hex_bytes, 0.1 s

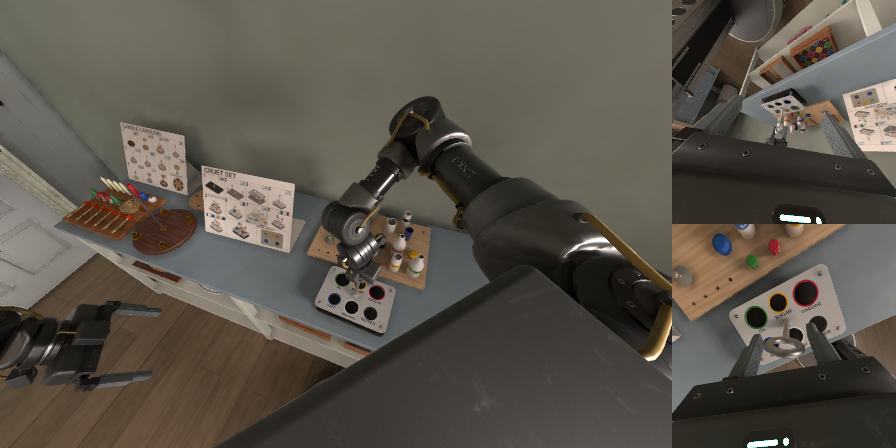R 73 628 325, 11 98 16, 82 0 -57, 60. L -374 496 114, 54 82 19, -33 0 94, 110. Base. Camera 816, 0 76 65, 100 0 0

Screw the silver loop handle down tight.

7FF7FA8018697EE587741800800800800800800000800800800
